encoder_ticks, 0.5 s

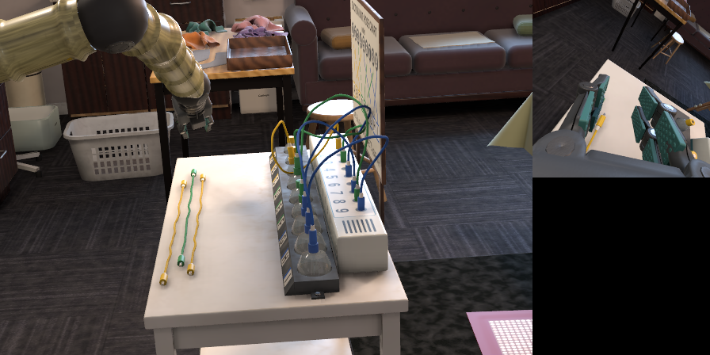R joints 109 26 55 101 -28 -11 112, 782 129 953, 20 79 -58, 98 -10 20, 44. Torso joints 621. Base. Camera 303 -1841 1515, 30 90 -33, 94 -33 -6
3294,2349,2669,3198,1728,1918,3326,44,621,0,0,2048

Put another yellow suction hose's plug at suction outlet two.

3051,2436,2853,3194,1768,1986,3251,44,623,0,0,2048
